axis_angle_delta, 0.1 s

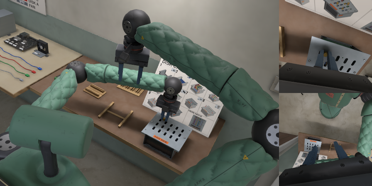R 430 -4 482, 0 0 -100, -47 88 0, 54. L 742 -57 96, 0 0 -100, 14 -99 0, 13. Base. Camera -243 -410 1034, 70 37 -61, 55 -82 13

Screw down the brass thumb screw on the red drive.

right position: 0.0 0.0 0.0
left position: 0.0 0.0 0.1; rotation: 0.00 0.00 -1.00 27.0; gripper: 0.9
